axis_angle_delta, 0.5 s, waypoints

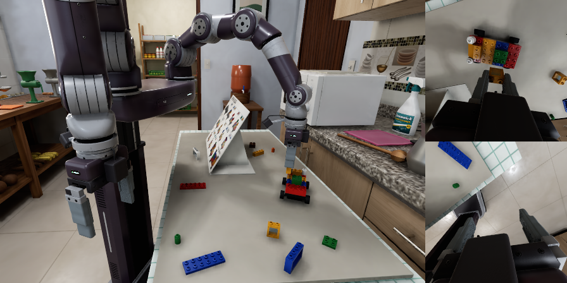R 207 -414 985, 0 0 -100, 0 -100 0, 94. L 526 57 936, 0 0 -100, 0 -100 0, 31. Base. Camera 514 -688 1262, -32 88 -34, 94 34 1

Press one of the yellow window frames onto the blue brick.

right position: 0.0 0.1 0.0; rotation: -0.44 0.90 -0.08 0.4
left position: 0.2 -0.6 -0.1; rotation: -0.87 -0.26 -0.42 0.4; gripper: 2.2
base: -0.1 0.0 0.0
